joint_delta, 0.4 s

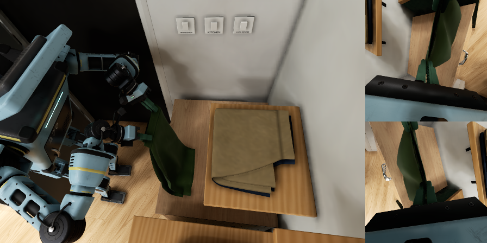R joints 110 32 -78 121 51 -81 -3, 527 -47 1022, 63 27 -73, 77 -8 64, 5. L joints 87 26 -47 122 44 -101 -32, 530 85 1033, 61 -25 -75, -76 7 -64, 4. Torso joints 411. Base. Camera 795 -425 1817, -15 50 -86, 99 11 -10

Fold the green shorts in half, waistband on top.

R459502462540455507534495 L432528477559465508542496 T502
